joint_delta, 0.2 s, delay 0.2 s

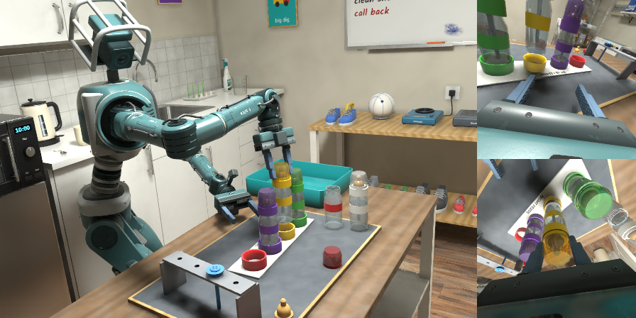R joints 85 71 -78 102 73 -103 104, 450 -440 1017, 7 -29 -95, 97 24 -1, 47. L joints 46 -12 -92 65 -30 -2 -101, 362 -339 857, 18 -96 -20, -98 -19 2, 80. Torso joints 402. Base. Camera 51 -1553 1421, 23 93 -29, 96 -26 -8

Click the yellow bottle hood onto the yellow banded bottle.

R475504493506488527510493 B500500500
